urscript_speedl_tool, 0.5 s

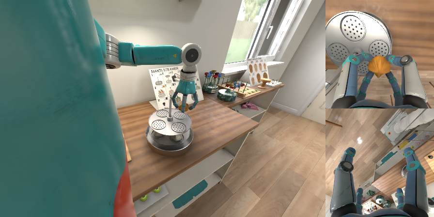R 328 -78 15, 0 100 0, -50 0 87, 126, tips 0 -73 123, 72 0 123, 0 72 123, -72 0 123. L 96 254 423, 0 100 1, 27 -1 96, 43, tips 0 28 123, 30 0 123, 0 -29 123, -28 0 123. Base. Head 60 32. Camera 427, 0 53 85, 100 0 0

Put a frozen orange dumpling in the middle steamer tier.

speedl(in_tool([0.000, 0.000, 0.000, 0.00, 0.00, 0.00]), a=5) # right
rq_move(0) # right
set_thumb([0.000, 0.000, 0.000]) # right
set_index([0.000, 0.000, 0.000]) # right
set_middle([0.000, 0.000, 0.000]) # right
set_ring([0.000, 0.000, 0.000]) # right
speedl(in_tool([-0.001, -0.006, 0.001, 0.00, 0.00, 0.00]), a=5) # left
rq_move(197) # left
set_thumb([0.000, 0.000, 0.000]) # left
set_index([0.000, 0.000, 0.000]) # left
set_middle([0.000, 0.000, 0.000]) # left
set_ring([0.000, 0.000, 0.000]) # left
set_base([0.000, 0.000, 0.000])
set_head([0.00, 0.00])
